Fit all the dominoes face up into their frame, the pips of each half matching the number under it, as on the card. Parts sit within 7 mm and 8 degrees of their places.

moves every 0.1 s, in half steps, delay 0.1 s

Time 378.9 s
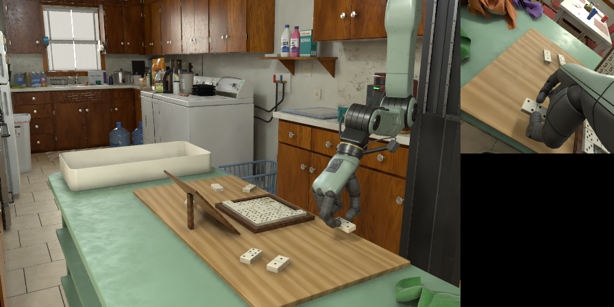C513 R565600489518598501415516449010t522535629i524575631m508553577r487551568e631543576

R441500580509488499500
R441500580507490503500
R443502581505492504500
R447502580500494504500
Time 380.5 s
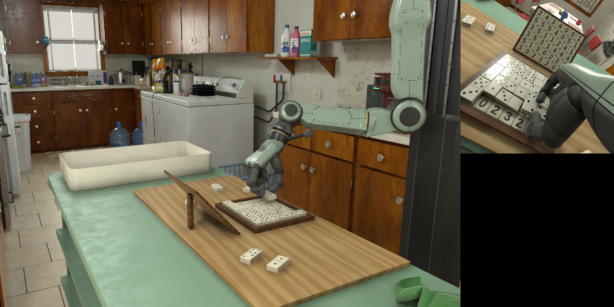C513 R526602548509599488413502451010t522535629i524575631m508554575r487551568e630544562

hold
hold
R503500499497502501500
R503504497496504500500
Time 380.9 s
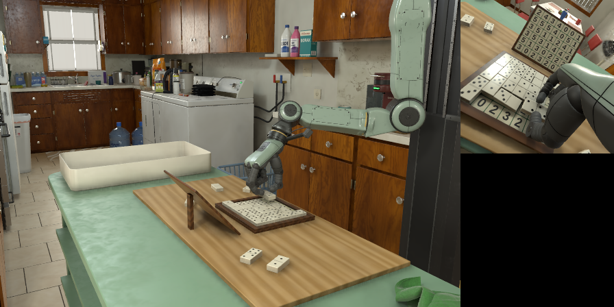C513 R526602548509599488413502451010t522535629i524575631m508554575r487551568e630544562

R501512498496504500500
R501516498
R500514496
R499510491
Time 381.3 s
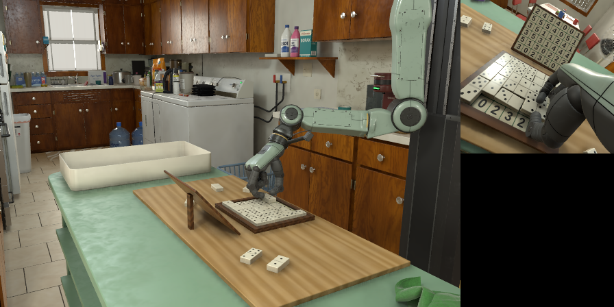C513 R526605547508599485412500453010t522535629i524575631m508554575r487551568e631544562

R498508493
R501508496
hold
Rt501502499i501496498
